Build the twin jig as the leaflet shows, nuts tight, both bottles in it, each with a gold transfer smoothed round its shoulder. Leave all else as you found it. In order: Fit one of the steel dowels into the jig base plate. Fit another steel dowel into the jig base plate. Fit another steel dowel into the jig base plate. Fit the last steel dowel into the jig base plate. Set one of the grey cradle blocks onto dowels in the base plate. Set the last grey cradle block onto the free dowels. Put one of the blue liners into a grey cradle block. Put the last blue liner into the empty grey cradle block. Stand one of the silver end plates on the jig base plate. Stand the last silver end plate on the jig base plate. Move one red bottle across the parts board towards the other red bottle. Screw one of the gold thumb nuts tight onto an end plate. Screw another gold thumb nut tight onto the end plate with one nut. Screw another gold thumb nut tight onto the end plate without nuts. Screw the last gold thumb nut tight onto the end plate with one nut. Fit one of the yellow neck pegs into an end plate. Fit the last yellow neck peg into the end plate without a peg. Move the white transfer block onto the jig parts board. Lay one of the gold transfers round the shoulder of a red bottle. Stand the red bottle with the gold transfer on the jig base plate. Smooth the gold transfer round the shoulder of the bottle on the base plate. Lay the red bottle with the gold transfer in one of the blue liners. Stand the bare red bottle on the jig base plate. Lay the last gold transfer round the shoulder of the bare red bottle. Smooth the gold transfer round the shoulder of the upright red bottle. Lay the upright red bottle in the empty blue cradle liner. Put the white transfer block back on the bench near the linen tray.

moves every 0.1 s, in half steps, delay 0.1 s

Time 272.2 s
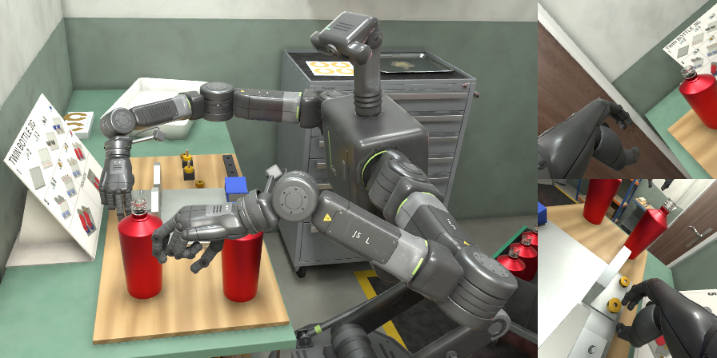C527 R422677535501600500515500401030t515524624i524569625m506569625r490540566l479539559e471628611 L471632430458591500591542502040t515481624i524425626m507426625r490460566l479461559e584627413

R582494504
R561496537m500501500
R519498547
R455498530
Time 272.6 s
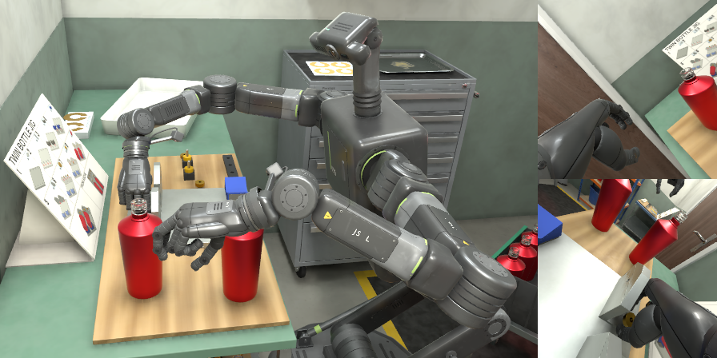C527 R432677540500600500515500401032t515524624i524569625m507572626r490540566l479539559e473627624 L472631430458591500591542502040t515481624i524425626m507426625r490460566l479461559e584627413

R419502500
R436502472m499491498e487502419
R483502460i498493499
R546496474m500499500
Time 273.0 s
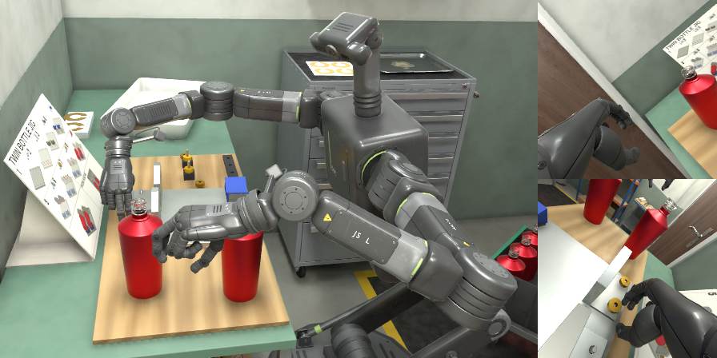C527 R422677535501600500515500401030t515524624i524569625m507569625r490540566l479539559e471628611 L471632430458591500591542502040t515481624i524425626m507426625r490460566l479461559e584627413

R582496504
R561496537i501500500e514490573
R517498547
R455498530
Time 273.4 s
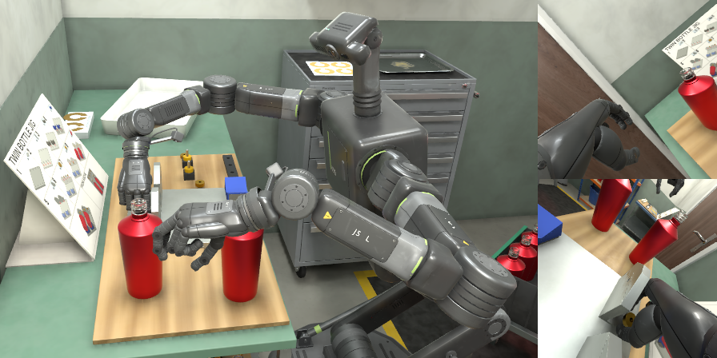C527 R432677540500600500515500401032t515524624i524569625m507572626r490540566l479539559e473626624 L472631430458591500591542502040t515481624i524425626m507426625r490460566l479461559e584627413

R419502500
R437502473i499500500m498491498
R485502460m499497499
R546498474e502488513
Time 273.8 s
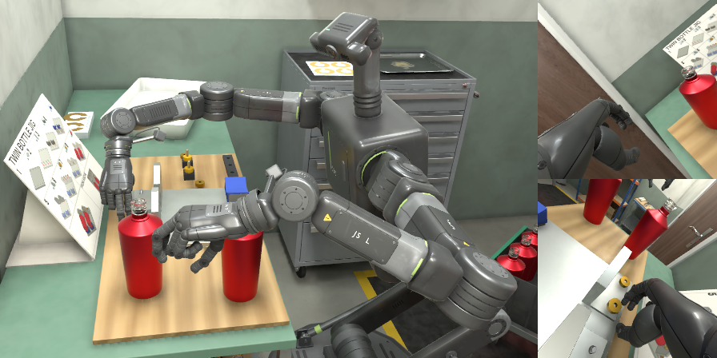C527 R422677535501600500515500401030t515524624i524569625m506568625r490540566l479539559e471629611 L471632430458591500591542502040t515481624i524425626m507426625r490460566l479461559e584627413

R582496504m500501500e509482563
R561496537
R517496547
R455500530
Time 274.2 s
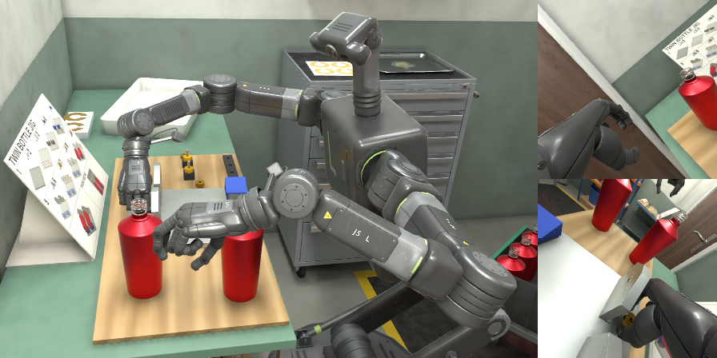C527 R432677540500600500515500401032t515524624i523569625m506572626r490540566l479539559e473626624 L472631430458591500591542502040t515481624i524425626m507426625r490460566l479461559e584627413

R419502500m500497500
R436502472m500491499
R485500460i499493499
R546496474i500498500m500499500e503486514
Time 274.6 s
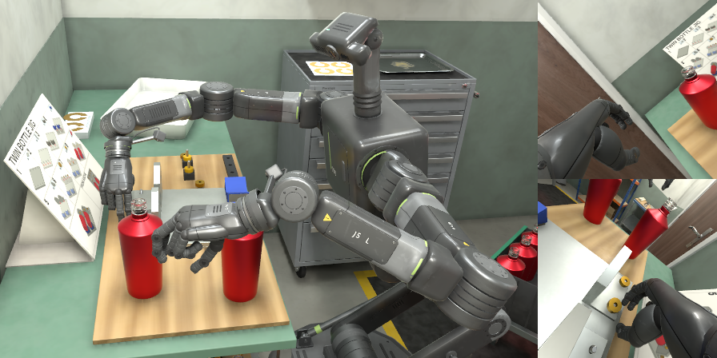C527 R422678535501600500515500401030t515524624i523569625m506568625r490540566l479539559e471629611 L471632430458591500591542502040t515481624i524425626m507426625r490460566l479461559e584627413

R582494504m500501500
R561496537
R517498547i500501500
R455500530
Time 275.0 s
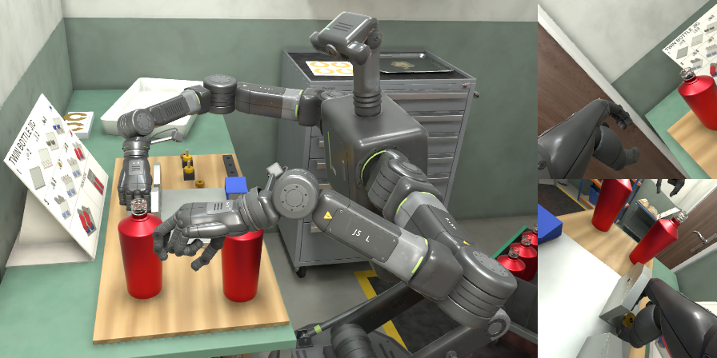C527 R432677540500600500515500401032t515524624i524569626m507572626r490540566l479539559e473627624 L472631430458591500591542502040t515481624i524425626m507426625r490460566l479461559e584627413

R419500507
R432502499m499491498
Ri498492499m499497499
hold
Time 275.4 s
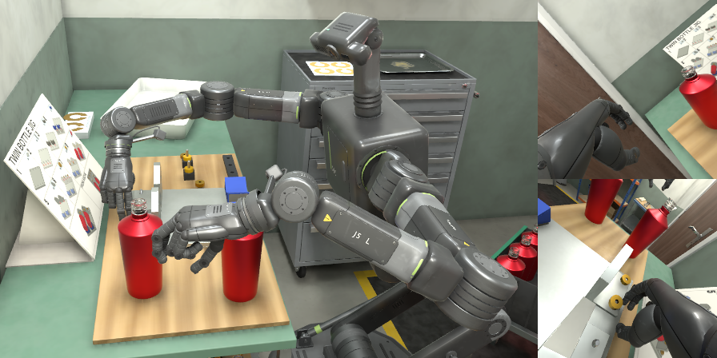C527 R421678540501600500515500401030t515524624i524570626m506569625r490540566l479539559e472629614 L471632430458591500591542502040t515481624i524425626m507426625r490460566l479461559e584627413

Ri500499500m500501500
hold
hold
R498500499
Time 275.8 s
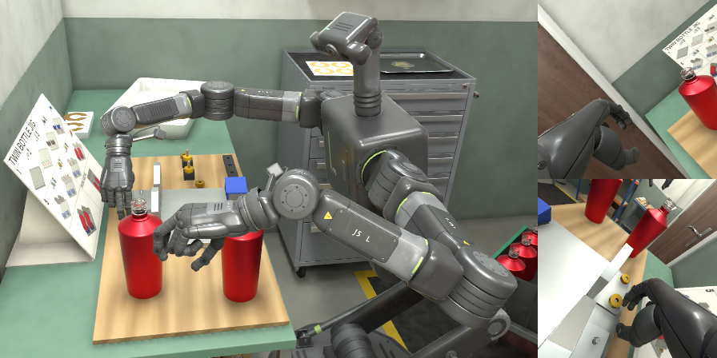C527 R421677540500600500515500401030t515524624i524569626m506569625r490540566l479539559e472629615 L471631430458591500591542502040t515481624i524425626m507426625r490460566l479461559e584627413

hold
hold
hold
R506498477e497492480
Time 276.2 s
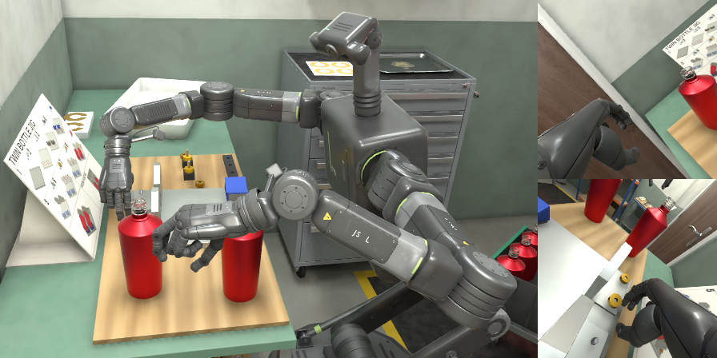C527 R421677540500600500515500401030t515524624i524569626m506569625r490540566l479539559e471629614 L471631430458591500591542502040t515481624i524425626m507426625r490460566l479461559e584627413

R516500455
R550500467
R580498503
R560496539
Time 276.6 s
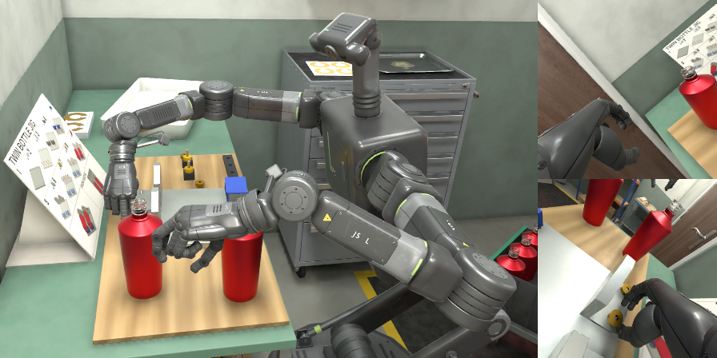C527 R429678534499600501514501401035t508519624i524569626m506570625r490540566l479539559e472627618 L471632430458591500591542502040t515481624i524425626m507426625r490460566l479461559e584627413

R523496549t508506500e511496546
R457496531e498500489
R419498500t500501500e487508431
R437504473m499492498e486510421
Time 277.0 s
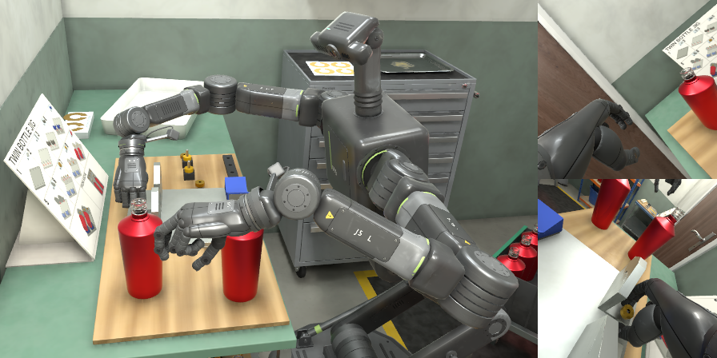C527 R425677539500600500515500401034t516525624i525575626m507572626r490540566l479539559e472628617 L472631430458591500591542502040t515481624i524425626m507426625r490460566l479461559e584627413

R485500460
R547496475m500499500
R580494502
R546496521499492502500m500501500
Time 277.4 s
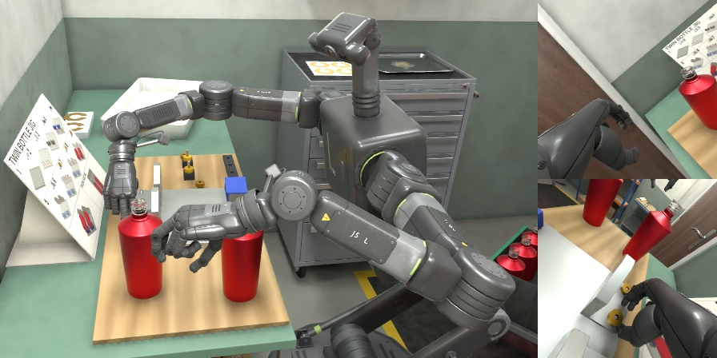C527 R429678535500600500514500401035t508519624i524569626m506569625r490540566l479539559e472627618 L471631430458591500591542502040t515481624i524425626m507426625r490460566l479461559e584627413

R498498518500480500500t508505500
R479500511500476500500t504505500
R490500505501476498500t501502500
R499498502500476500500t499500500e498498471
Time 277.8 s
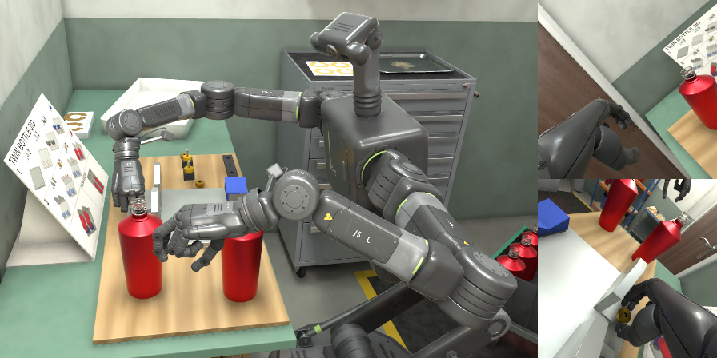C527 R428678537500600500530500404029t516525624i524569626m506569625r490540566l479539559e471629614 L471632430458591500591542502040t515481624i524425626m507426625r490460566l479461559e584627413

R503496503500476500500
R503496503500476500500
R501498503500478500500
R501500503500486500500
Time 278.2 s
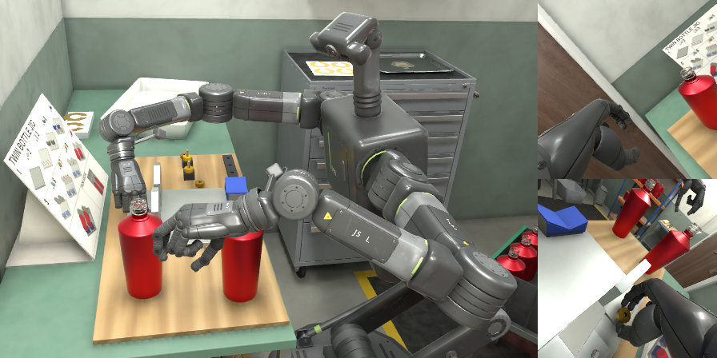C527 R428678537500600500546500411030t515524624i524569626m506569625r490540566l479539559e471629608 L471631430458591500591542502040t515481624i524425626m507426625r490460566l479461559e584627413

hold
hold
R501496503
Rt500503500i500496500m500498501
Rt500505500i500494500m500496501
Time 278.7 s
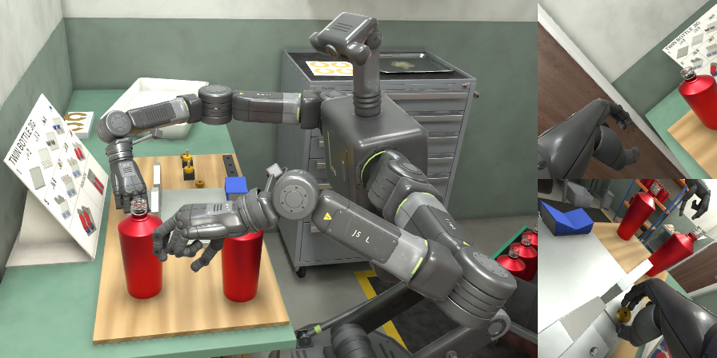C527 R428678537500600500548500412029t515525624i524568626m506569625r490540566l479539559e471629607 L471631430458591500591542502040t515481624i524425626m507426625r490460566l479461559e584627413

Rt500505500i500494500m500495500
Rt500500499m500494500
Ri500499500m500494500
Rt500502499i500497499m500499499
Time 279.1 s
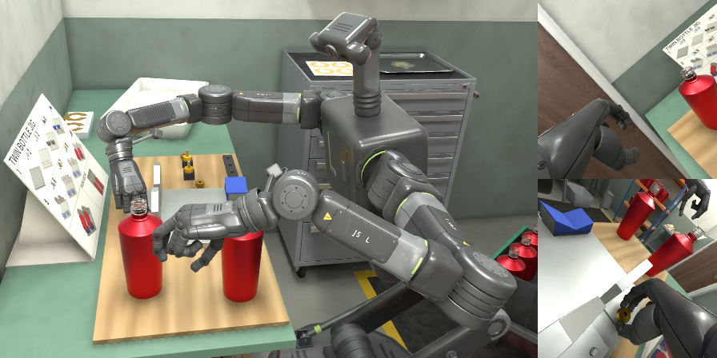C527 R428678537500600500548500412024t515526624i524565626m506563626r490540566l479539559e471629607 L471631430458591500591542502040t515481624i524425626m507426625r490460566l479461559e584627413

Rt502522494i498488496m500492496r500500499l500500499
Rt504536486i497481493m499485492r500500497l500500497
Rt505537484i497480492m499484492
Ri497479492r500500497l501500497
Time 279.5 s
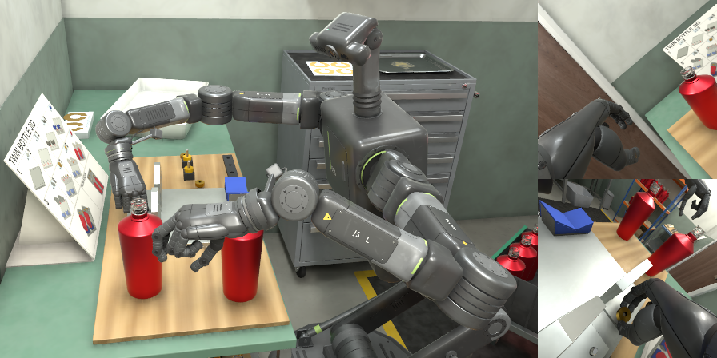C527 R428678537500600500548500412018t514529624i524564626m505561624r490540564l479539557e471629607 L471631430458591500591542502040t515481624i524425626m507426625r490460566l479461559e584627413

Rt506537483i496478491m500485492r500500497
Rt507541479i495475489m500483491l501501498
Rt508545475i495473488m499481490r500500497l500500498
R504496501500504500500t508547473i494472487m499480489l500500498
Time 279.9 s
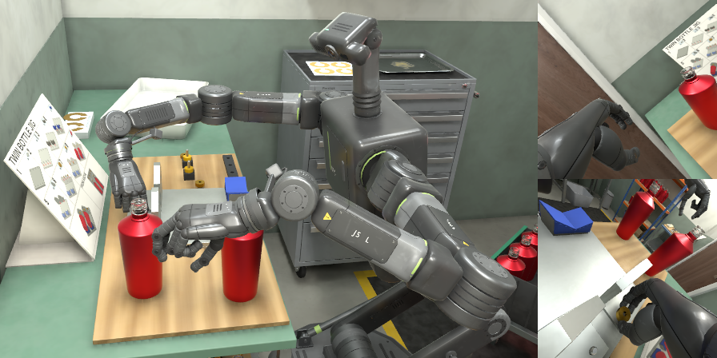C527 R428678537500600500548500412017t513530623i525564626m504560623r490540560l479540554e471629607 L471631430458591500591542502040t515481624i524425626m507426625r490460566l479461559e584627413

R504496501500528500500m501482490r500501497l500500498
R504498499500554500500i496470486m505488494l500501498
R504496499500568500500e511480570
R506496500498570499500t514543475i492470485m503487493r500501498l500501499
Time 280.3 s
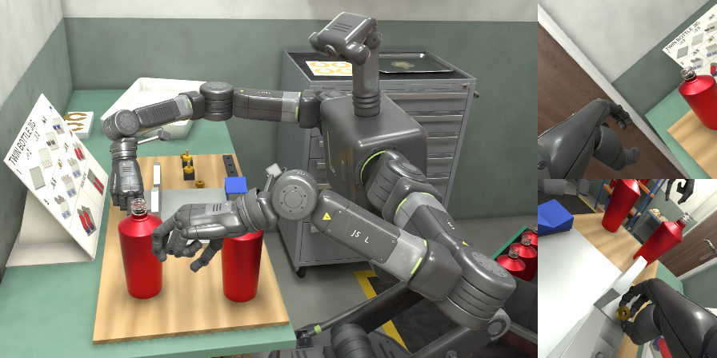C527 R427678537500600500517500401010t507536621i525564626m506557623r490541558l479540552e472627617 L471631430458591500591542502040t515481624i524425626m507426625r490460566l479461559e584627413

R510496502500570500500
R512496509500566500500t513525485i495473488m497481490r499501499l500501499e513458541
R510496512498542499500r499502499
R508494513500516500500t513523485m496478489
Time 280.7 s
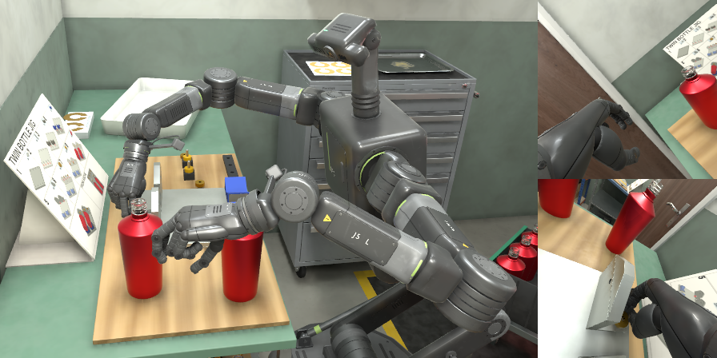C527 R428678535500600499475499403000t506556615i524552623m507559625r490542556l478541551e474621625 L471631429458591500591542502040t515481624i524425626m507426625r490460566l479461559e585627413

R505494517t514523484i494479490m497474486
Rt513522485i494480490m497472484
Rt510519487
Rt507506496i496490494m498480488r500499502l500499501
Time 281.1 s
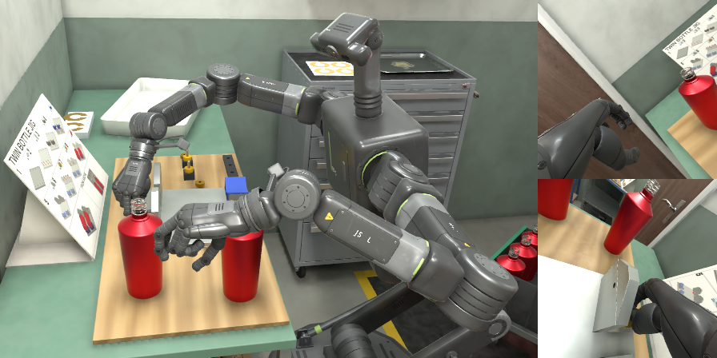C527 R430677535500600500474500404000t512563612i524548623m508561627r490543556l478542551e474620626 L472631430458591500591542502040t515481624i524425626m507426625r490460566l479461559e584627413

R486498514t504481508i500507500m499496495r500499503l501498505
R486498514501498503500t502463512i501519502m499508498r500498508
R489498513499492502500t503462512i502520502m499509499r500499505l501499507
R498504510503472499500t501461511i500514501
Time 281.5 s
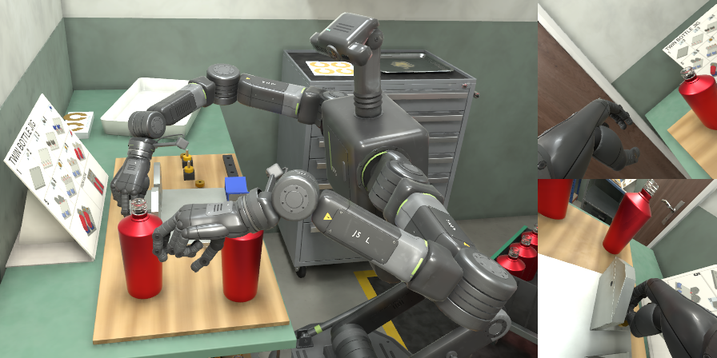C527 R428676536499600499476499403005t516547618i524566625m507567625r490541562l479539557e474620626 L471631430458591500591542502040t515481624i524425626m507426625r490460566l479461559e584627413

R503514510503452499500t500464507i500505500r500500502l500499502
R501514509503440499500t500465506r500500502l500500501
R500516511503436499500t500463505r500500502e489530449
R502516513503434499500t500462504i500499500r500500502e490522439
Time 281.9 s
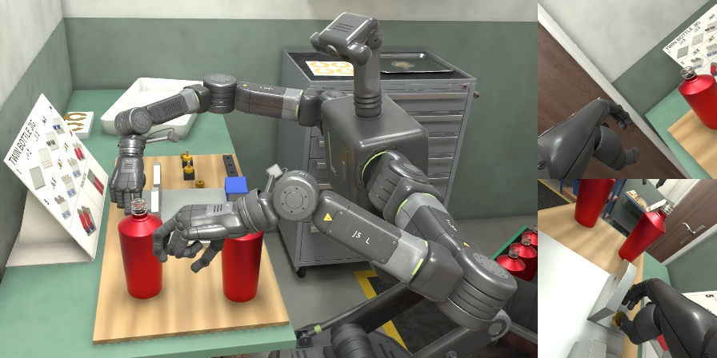C527 R428675535500600499515499401019t517537621i524571625m507570626r490541565l478539559e472626618 L471631430458591500591542502040t515481624i524425626m507426625r490460566l479461559e584627413

R500518517502436501500t499462503e492518435
R498518518502458501500t499462503r500499501
Rt499461503
Rt499461503
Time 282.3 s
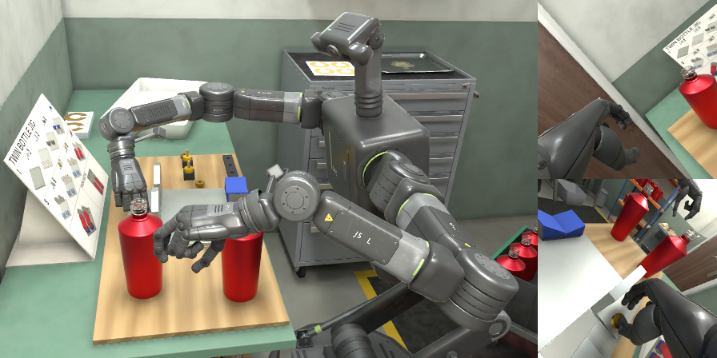C527 R429675534500600498545498411022t517533621i524570625m507570626r490540566l478539560e471628608 L472631430458591500591542502040t515481624i524425626m507426625r490460566l479461559e584627413

Rt499459502
Rt499470504i500498500m500497500
Rt499485504i500495500m500494500
Rt499489503
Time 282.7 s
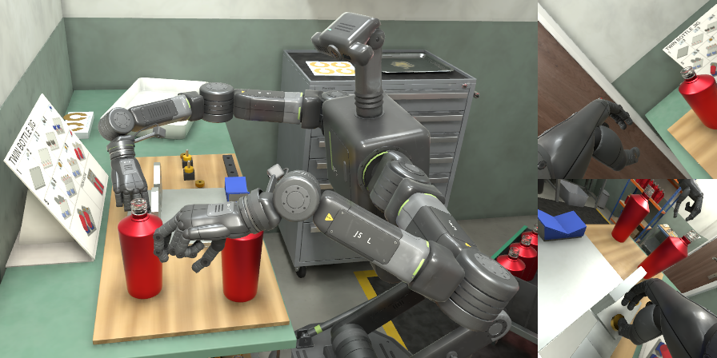C527 R429675535500600498545499411018t516535621i524568625m507568626r490540566l478539560e471628608 L472631430458591500591542502040t515481624i524425626m507426625r490460566l479461559e584627413

Rt499490503i500495500m500494500
Rt499490504i500495500m500494500
Rt499489505i500495500m500494500
Rt499489505i500495500m500494500
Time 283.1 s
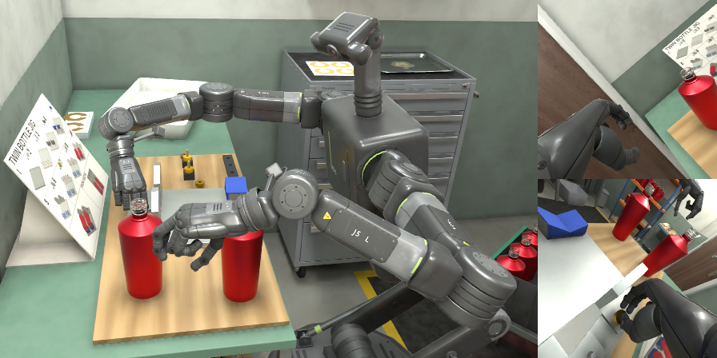C527 R428675536500600499544499410004t517542619i524562625m507560626r490540566l478539560e471628609 L471631430458591500591542502040t515481624i524425626m507426625r490460566l479461559e584627413

Rt498490505i500495500m500499500
Rt498491505i499500500
Rt498492504
Rt499494503
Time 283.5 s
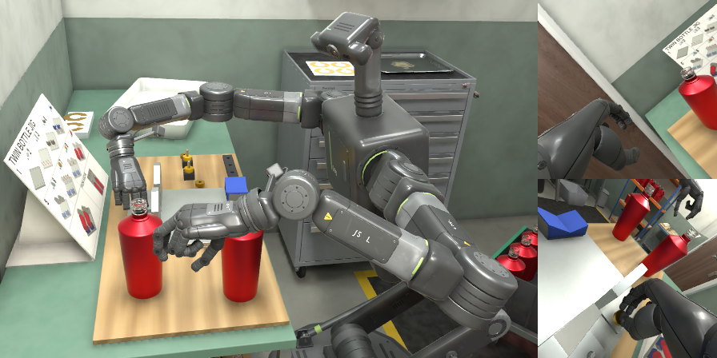C527 R428675536500600499544499410002t516543621i524561626m507560626r490540566l478539560e471628609 L471631430458591500591542502040t515481624i524425626m507426625r490460566l479461559e584627413

Rt499495503
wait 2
Rt499495503
Rt499496503
hold
Rt499497502
Rt499499500i500496499m499495498
Rt499500500i500495499m499494498r500500498l501500499
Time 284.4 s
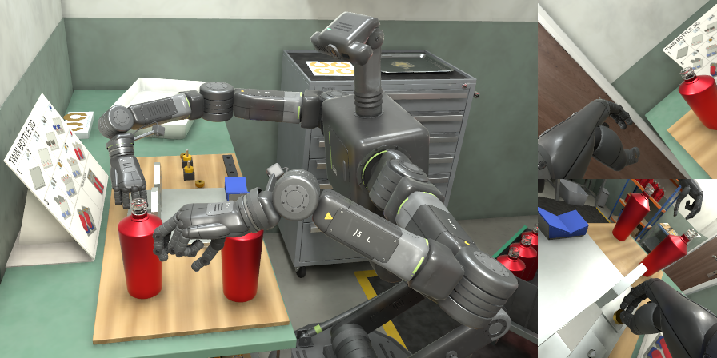C527 R428675537499600499544499410000t516546622i524561626m506560626r490540566l478539560e471628609 L471631430458591500591542502040t515481624i524425626m507426625r490460566l479461559e584627413

Rt499501499m500494497l501500498
Rt499502499i499496499m500494497r500500497
Rt500503499m500493497r500501498l500500498
Rt500505498i499496498r500501498
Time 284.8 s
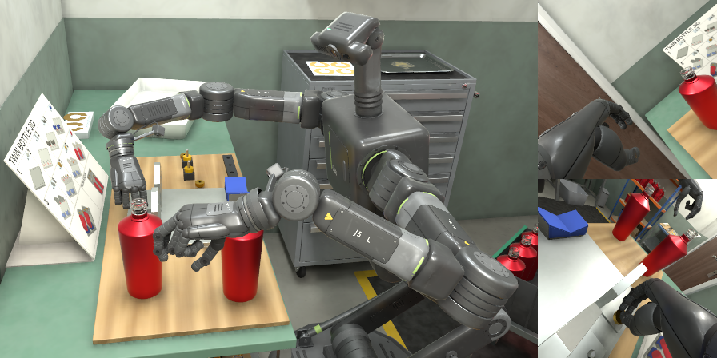C527 R428675537499600499544499410000t517545622i523558625m506560626r490541563l479539557e471628609 L471631430458591500591542502040t515481624i524425626m507426625r490460566l479461559e584627413

Rt500506498m499492497r500501498l500501498
R501520504503502499500
R501520504503518499500t500508497i499495498m500491496
R501520504503538499500
R498520506501546498500t500509497i499495499m500491496r500500499
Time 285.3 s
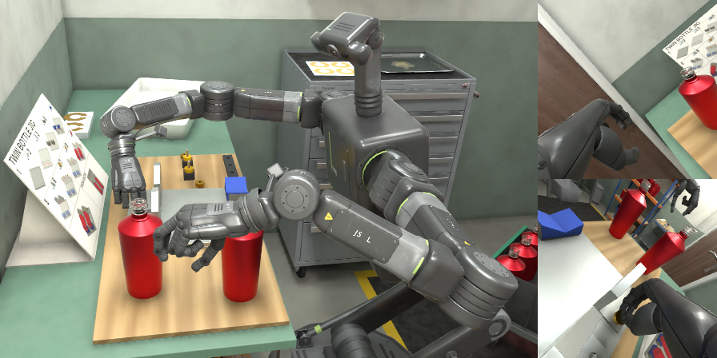C527 R428675536499600499532500405000t516547622i523557624m507559626r490541561l479540555e471627613 L471631430458591500591542502040t515481624i524425626m507426625r490460566l479461559e584627413

R498518506501548498500t500504499i500498500m499493497
R498518506503548499500t499499500i500500501m499496498e508486541
R501520504503546499500e509482535
R501520504501530498500i500501500r500500501l500500501
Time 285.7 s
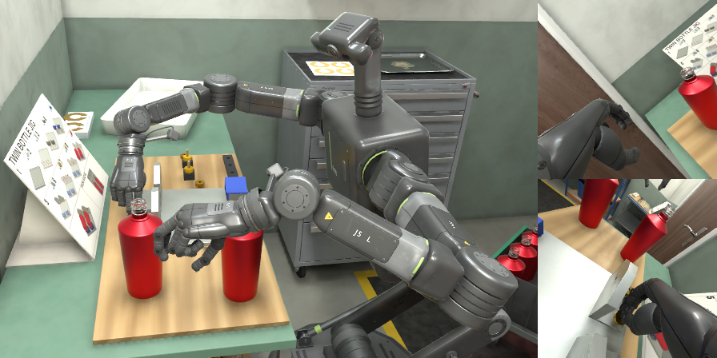C527 R428675536500600499499499400000t516546622i523556624m506558625r490541561l479540555e473624622 L471631430458591500591542502040t515481624i524425626m507426625r490460566l479461559e584627413

hold
R500518506
hold
R500516506t500499501r500500501l501499501
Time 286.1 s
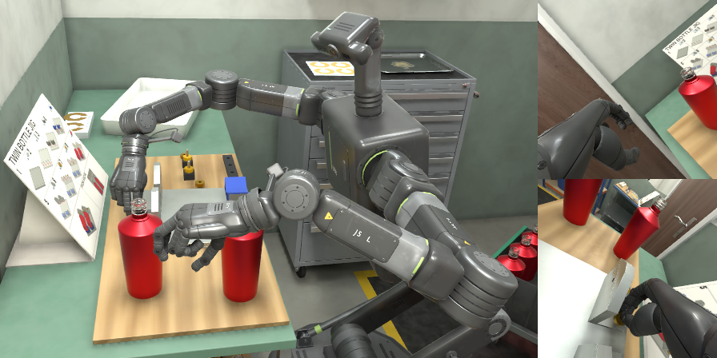C527 R428675536500600499494499400000t516546621i523556624m506559625r490541562l478540556e473624623 L471631430458591500591542502040t515481624i524425626m507426625r490460566l479461559e584627413

R500506506t500493502i500504501m500500499r500500502
R500496506t499483503i501510502m500507500l500500502
R501490504502496501500t499476503i501514501m500512500r500500502l500500502
R502488505502488501500t499477503r500500502
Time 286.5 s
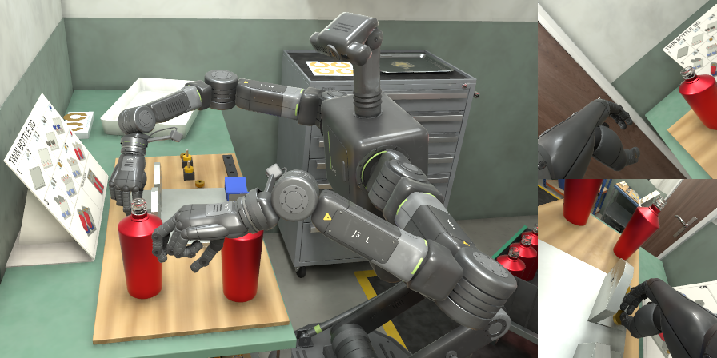C527 R428674537500600500495500400016t515534624i524565625m506565625r490541564l478540558e473623623 L471631430458591500591542502040t515481624i524425626m507426625r490460566l479461559e584627413

R503492503502468501500t500484501i500506500
R502496501500446500500t500495500r500499501l500500501
R503500499500436500500t500500499e489518436
R502500501500438500500t500502500
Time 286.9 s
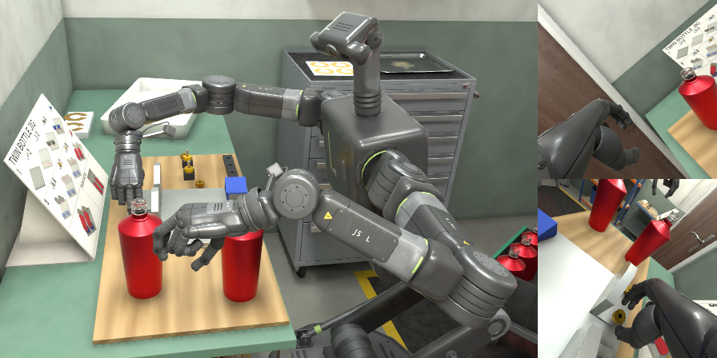C527 R428673537500600500528500404036t515521624i524571625m506571625r490540566l478539559e472626614 L471631430458591500591542502040t515481624i524425626m507426625r490460566l479461559e584627413

R501504503500460500500
R503510503
R503514503
R501516503500500500500
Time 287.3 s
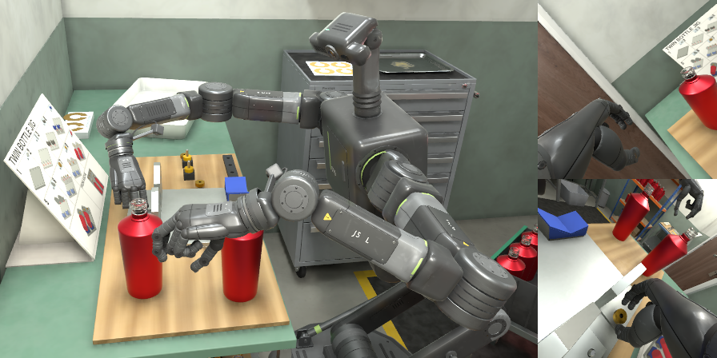C527 R428675537500600500544500410034t515522625i524571625m506571625r490540566l478539560e471628609 L471631430458591500591542502040t515481624i524425626m507426625r490460566l479461559e584627413

R501516503
R502512501
R501506503
hold
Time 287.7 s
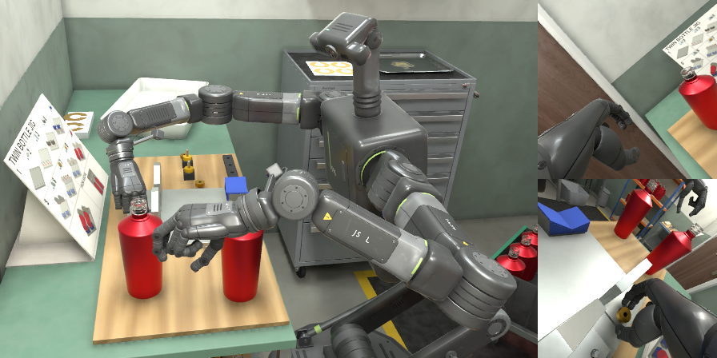C527 R428678537500600500544500410034t515522625i524571625m506571625r490540566l478539560e471630609 L471631430458591500591542502040t515481624i524425626m507426625r490460566l479461559e584627413

R501498503
hold
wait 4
R502498505
hold
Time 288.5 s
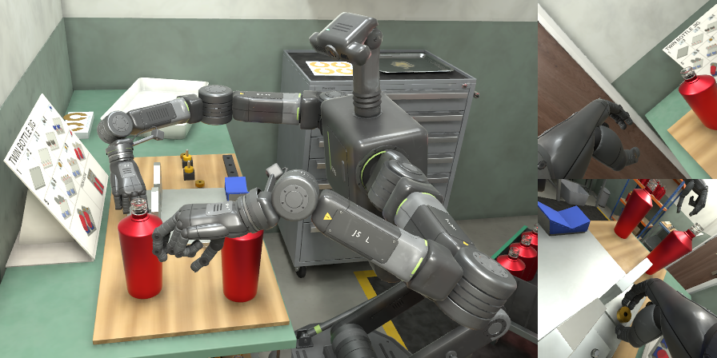C527 R428678537500600500544500410034t515522625i524571625m506571625r490540566l478539560e471630609 L471631430458591500591542502040t515481624i524425626m507426625r490460566l479461559e584627413

R501498503
hold
Rt500503500i500497500m500498500
Rt500506500i500495500m500495500
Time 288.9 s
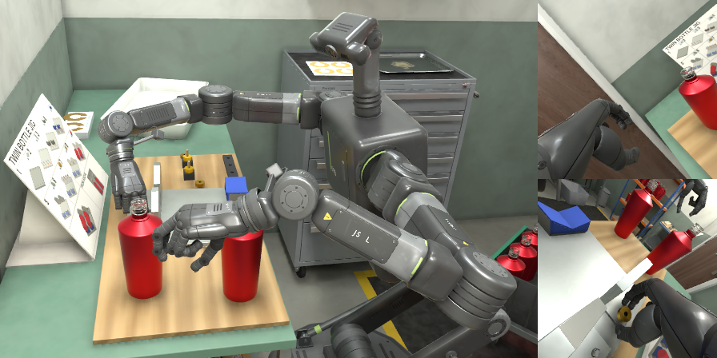C527 R428678537500600500544500410033t515523625i524571625m506571625r490540566l478539560e471630609 L471631430458591500591542502040t515481624i524425626m507426625r490460566l479461559e584627413

Ri500495500
Rt500505500i500495500m500495500
Rt500501500i500495500m500495500
Ri500499500m500495500
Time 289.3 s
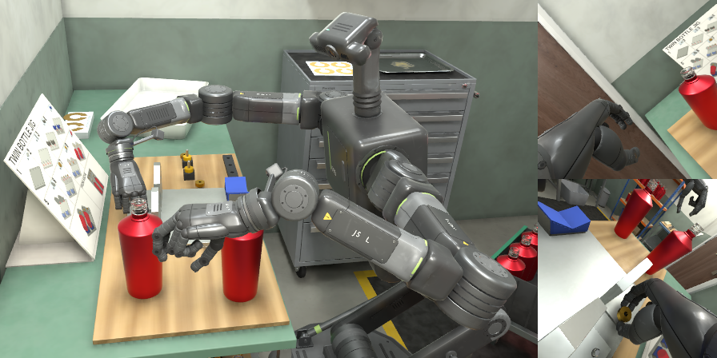C527 R428678537500600500544500410023t515527625i524565626m506564626r490540566l478539560e471630609 L471631430458591500591542502040t515481624i524425626m507426625r490460566l479461559e584627413

Rt501509498i499496499m500497499
Rt503528490i498488496m500490495r500501498l501500498
Rt504536485i497483494m499486493r500500497
Rt504533486r500500497l501500497
Ri498482493m500485493r500500497
